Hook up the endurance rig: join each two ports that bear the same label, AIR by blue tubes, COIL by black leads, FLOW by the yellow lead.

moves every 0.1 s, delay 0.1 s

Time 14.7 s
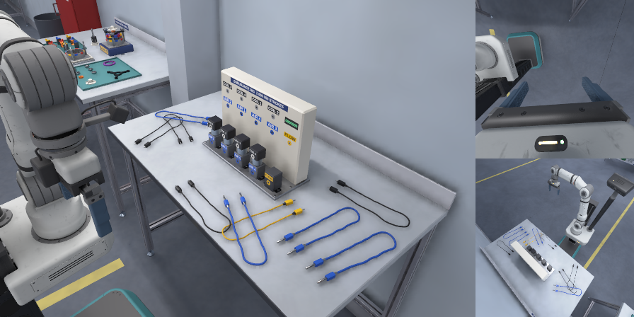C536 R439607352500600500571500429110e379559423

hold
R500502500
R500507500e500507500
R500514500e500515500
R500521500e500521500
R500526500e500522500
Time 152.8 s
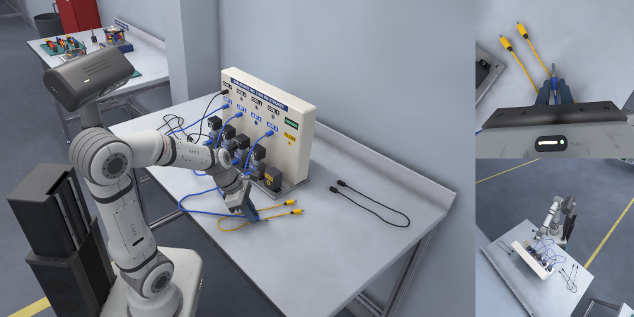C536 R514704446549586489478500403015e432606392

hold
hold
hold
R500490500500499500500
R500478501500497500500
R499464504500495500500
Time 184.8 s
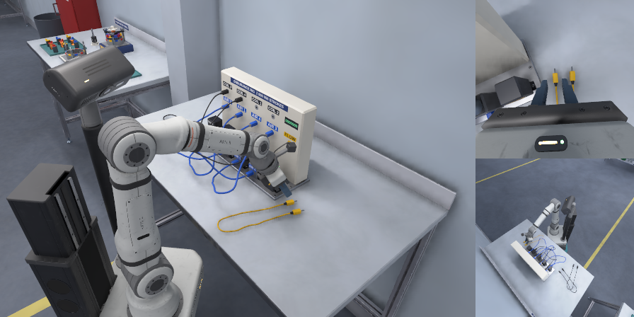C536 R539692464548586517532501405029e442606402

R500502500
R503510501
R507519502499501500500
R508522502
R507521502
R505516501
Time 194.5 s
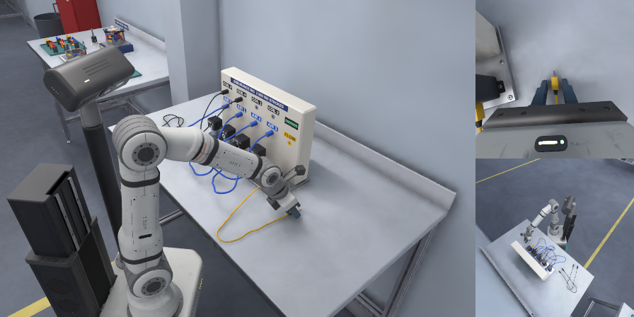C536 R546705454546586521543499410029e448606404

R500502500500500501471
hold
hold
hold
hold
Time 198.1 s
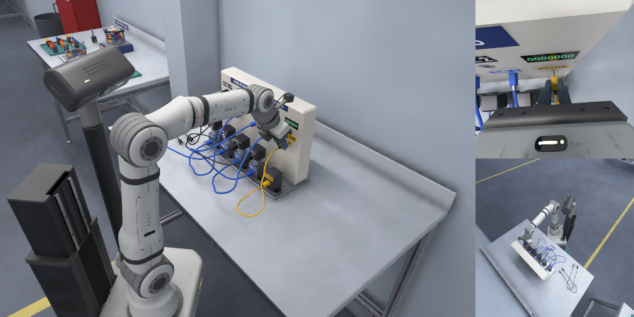C536 R538665490539587530561499421013e447606407

R511500508
R510500508
R511500509
R511500508
R511500509
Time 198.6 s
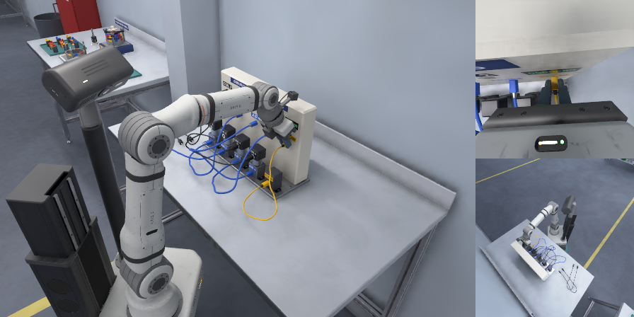C536 R540665491538588529562499421013e451607411

R512500509
R511500508
R506500505
R502500501
R500500500
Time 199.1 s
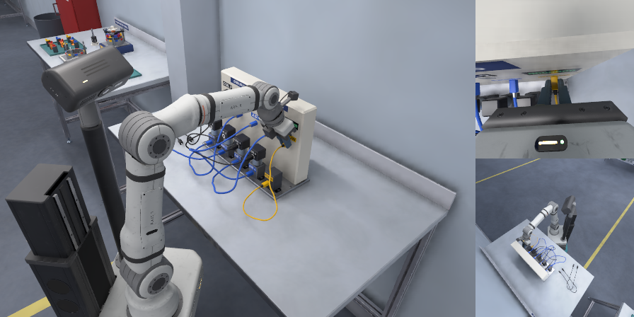C536 R540665491538588529562499421013e451607411

R499500499
hold
hold
hold
hold
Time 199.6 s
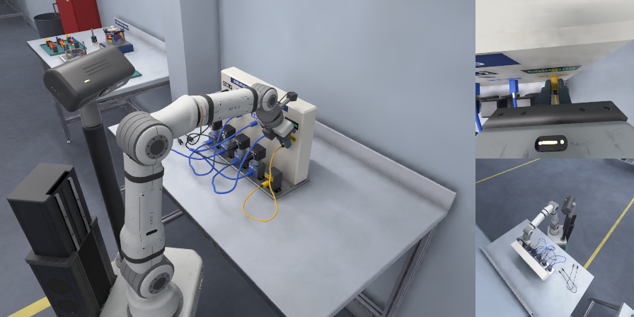C536 R540665491539587530562499421013e450607410

hold
hold
R498499499500500500517
hold
hold
R499498499500501501500
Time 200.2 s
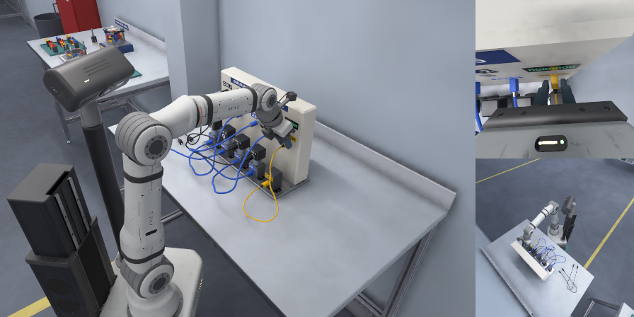C536 R540665491539587530562499421030e449607409

R496492496500502501500
R493483492501504500500
R489476485500509500500
R489476477500516500500
R491485468500523500500
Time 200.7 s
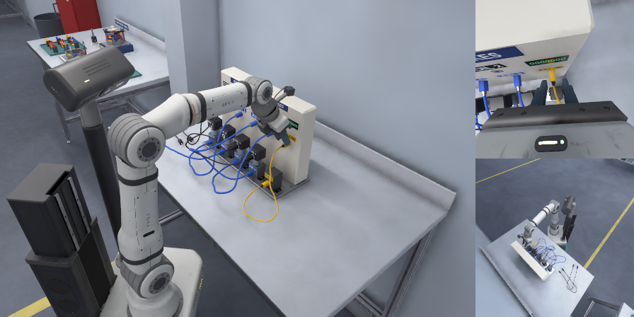C536 R536657487542587527554500416030e446606406

R495496461500528500500
R498503458500530500500
R498505458499531500500
R498505458499531500500
R498506459500531500500
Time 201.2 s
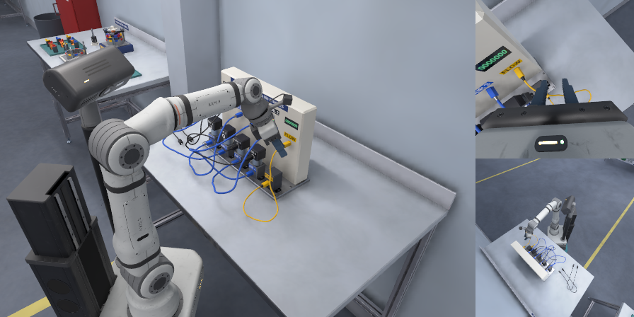C536 R534657464549587500500500400030e438606399

R497506458500531500500
R496505458500531500500
R496505459499531500500
R496505459499531500500
R495506460499531500500
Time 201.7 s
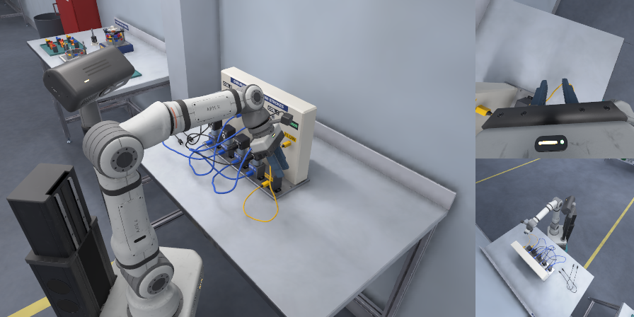C536 R532659444544587476452500412030e436606397

R494506460500530500500
R495505464500527500500
R495503468499524500500
R497503476499519500500
R498503483500513500500
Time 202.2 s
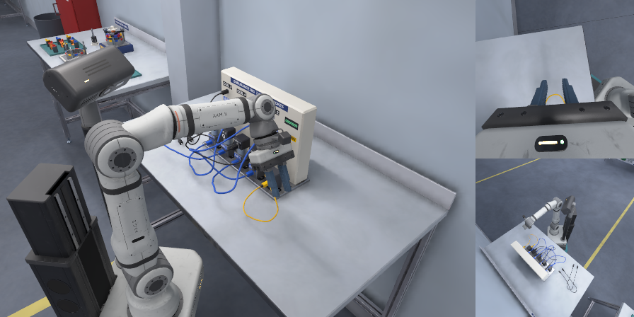C536 R530662426527587458416500446030e437606398

R499502491500507500500
R500501496
R501501499
hold
hold
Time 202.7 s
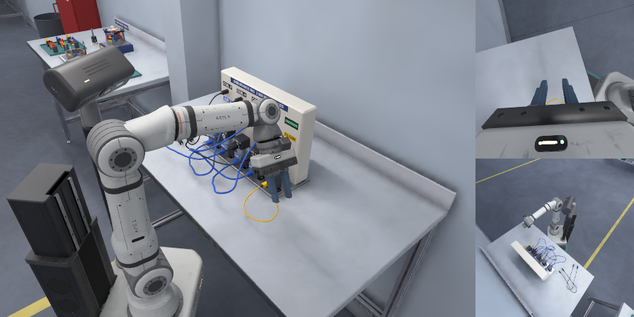C536 R530663422523587456412500453030e437606398

hold
B499500502
B496500509
B491500521
B486500536
B482500550
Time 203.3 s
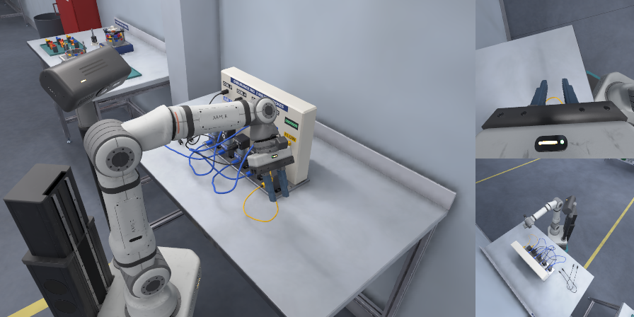C536 R527663424524587457413500452030e435606399

R500500501 B478499562
R499500501 B474499575
B471498587
B468498599
R499499500 B466497608
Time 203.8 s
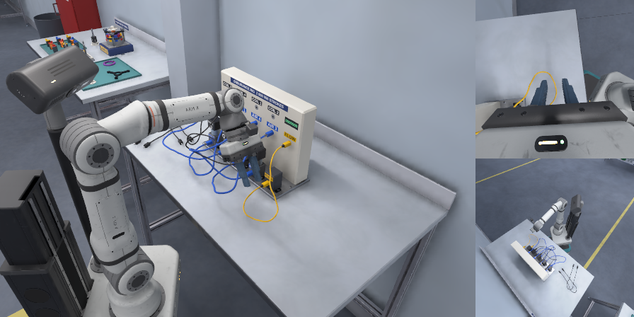C536 R508663441531587461422500438030e423606400

R500500501500499500500 B465496616
R499500501 B464495622
B464495623
B464493623
B464493618
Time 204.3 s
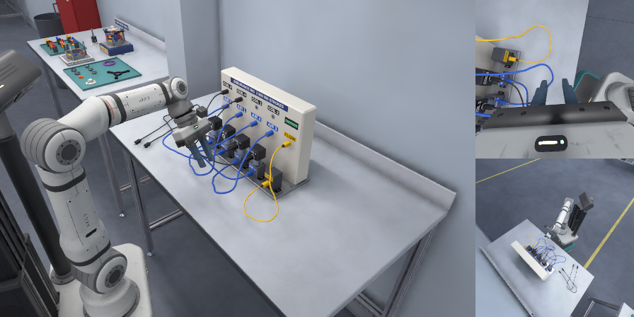C536 R473663465541587472444500417030e404606401

B467494613
B468491600
R501499496 B470490585
B476493572
B478490555
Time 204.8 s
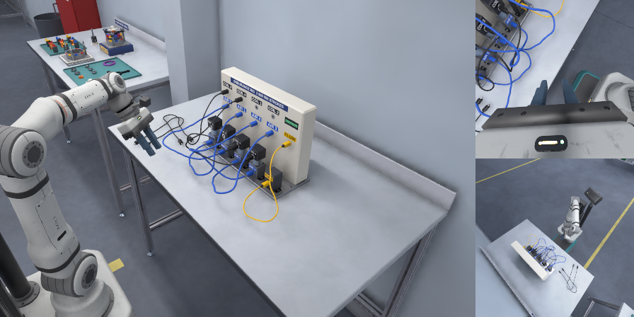C536 R429663481548587487475500403030e384606396

R502498495 B482489539
R502500501500501500500 B487490529
B490489517
R501499497 B495489508
R501501501 B501489509
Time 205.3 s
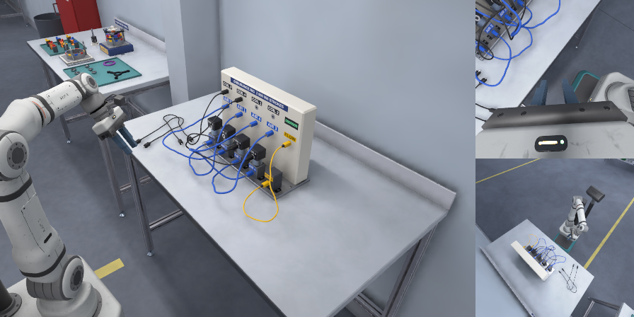C536 R416662480549587492482501402030e378606393

B507489517
B513489531
B518490549
R500500501 B523491569
B529493588
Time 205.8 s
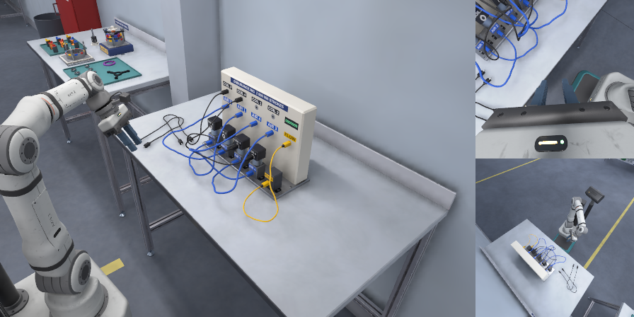C536 R418663488549587493486500401030e383606399

R499500501500499500500 B534495605
R499501501 B538496618
R499500500 B541498628
R499500501 B544501636
B545502641
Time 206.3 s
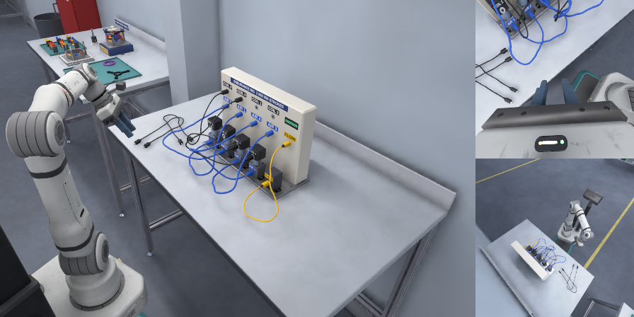C536 R408663509550587503506500400030e390606413

B546505644
B548509641
R497502503 B547508634
B544508627
B545513613
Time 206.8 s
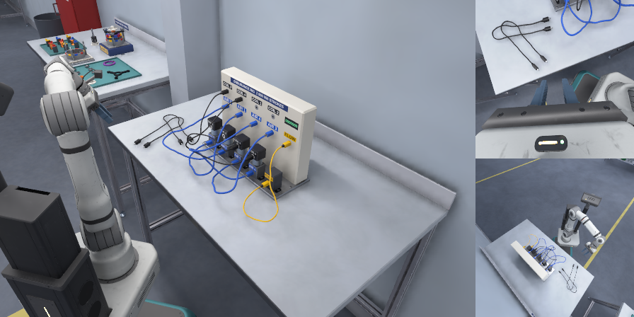C536 R381662531545587520540501408030e397606436

R496503505 B540510596
B535510584
R501499500 B532514564
B525511546
B519512530
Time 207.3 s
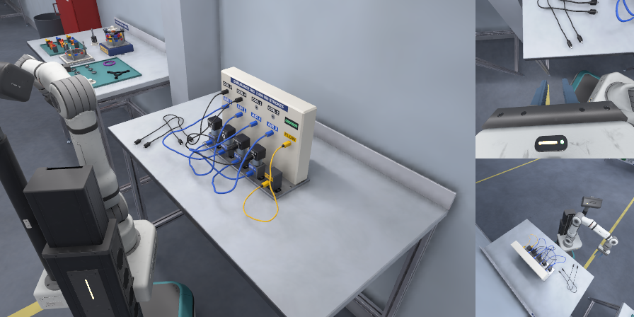C536 R349663544537587533567500426030e394606460

B514514515
R500501501500501500500 B507513506
hold
hold
hold
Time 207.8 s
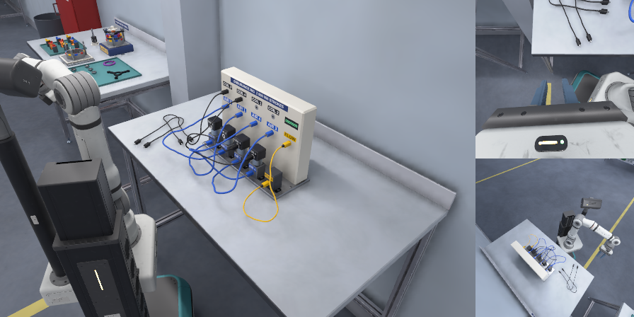C536 R345663547536587535569500428030e393606464

hold
R509501502500505500500 B500500500
R520502504500510500500
R530503506499515500500
R537503505500518500500
R546506508500523499500
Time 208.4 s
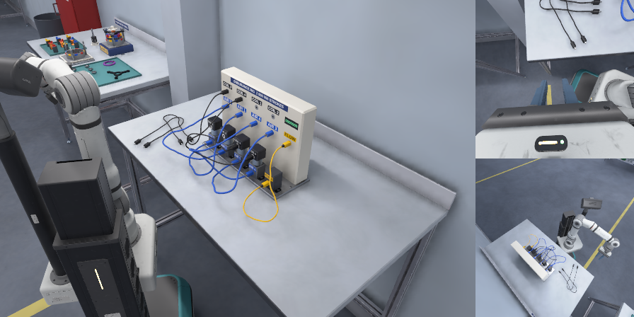C536 R354664549541587528556500417030e394606464

R554509510500528499500
R558511510500531499500
R558512509500531500500
R557513509500531500500
R557514509500531499500
